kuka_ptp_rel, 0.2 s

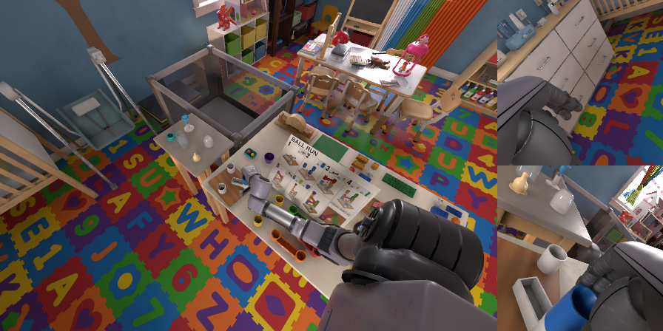R joints -6 12 85 -28 -44 55, 461 -427 88, 15 -13 -98, 79 -58 20, 34, tips 14 20 124, 23 70 125, 5 68 125, -12 43 55, -28 40 51. L joints -31 7 123 -24 -63 56, 301 363 162, 8 0 -100, -71 -70 -6, 96, tips 15 12 123, 26 -105 124, 5 -106 125, -16 -106 122, -40 -102 103. Torso joints 645. Base. Head -56 58. Camera 199 -57 924, 30 -44 -84, -83 -56 0

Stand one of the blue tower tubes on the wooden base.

R: PTP_REL {A1 0.01, A2 -0.06, A3 0.18, A4 0.05, A5 -0.18, A6 -0.13}
R: GRIP(36.3)
R: SET_thumb({thumb_x -1.2, thumb_y -16.4, thumb_z 2.8})
R: SET_index({index_x 0.9, index_y 10.4, index_z 2.0})
R: SET_middle({middle_x 0.0, middle_y 6.2, middle_z 1.8})
L: PTP_REL {A1 -0.02, A2 0.07, A3 0.03, A4 0.03, A5 -0.03, A6 0.03}
